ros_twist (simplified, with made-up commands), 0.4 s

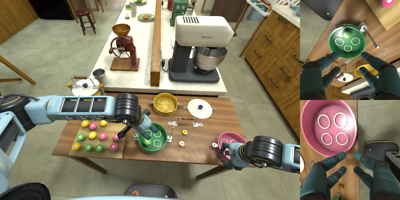R 292 -324 83, 17 -1 -99, -98 6 -17, 15, tips 19 -16 131, 19 16 131, -19 16 131, -19 -16 131. L 368 34 169, 20 -22 -96, 74 67 0, 44, tips 19 30 131, 19 -30 131, -19 -30 131, -19 29 131. Base. Head 4 53. Camera 127 2 683, 60 4 -80, 6 -100 0

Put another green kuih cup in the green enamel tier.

right_twist: {linear: {x: 0.000, y: 0.002, z: 0.001}, angular: {x: 0.00, y: 0.00, z: 0.00}}
right_gripper: {position: 0.016}
right_thumb: {thumb_x: 0.000, thumb_y: 0.000, thumb_z: 0.000}
right_index: {index_x: 0.000, index_y: 0.000, index_z: 0.000}
right_middle: {middle_x: 0.000, middle_y: 0.000, middle_z: 0.000}
right_ring: {ring_x: 0.000, ring_y: 0.000, ring_z: 0.000}
left_twist: {linear: {x: 0.003, y: 0.202, z: -0.011}, angular: {x: -0.19, y: -0.11, z: -0.62}}
left_gripper: {position: 0.044}
left_thumb: {thumb_x: 0.000, thumb_y: 0.000, thumb_z: 0.000}
left_index: {index_x: 0.000, index_y: 0.000, index_z: 0.000}
left_middle: {middle_x: 0.000, middle_y: 0.000, middle_z: 0.000}
left_ring: {ring_x: 0.000, ring_y: 0.000, ring_z: 0.000}
cmd_vel: {linear: {x: 0.000, y: 0.000}, angular: {z: 0.000}}
head: {pan: 0.00, tilt: 0.00}
